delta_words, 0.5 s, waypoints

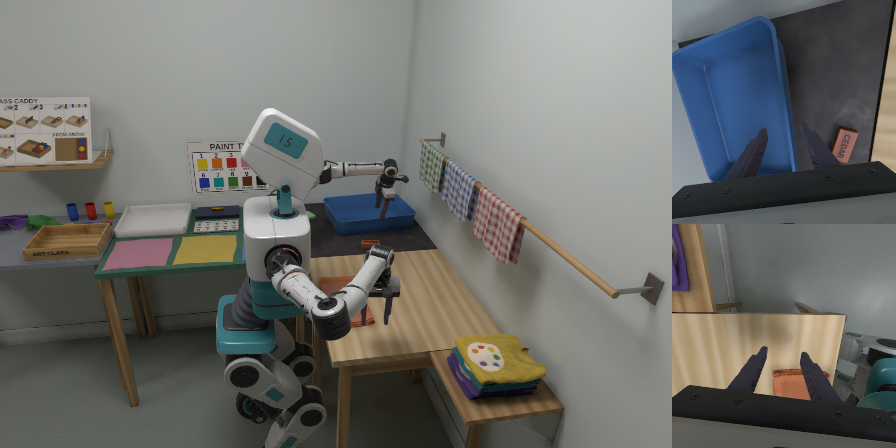R 146 922 1197, 0 99 14, -100 0 -4, 60. L 229 899 1994, -9 95 31, 27 33 -91, 60. Base. Camera 1024, 1 44 90, 100 -2 0

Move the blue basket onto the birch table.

R right 0 L left 1 down 33 away 10 tipaway 0 close 16
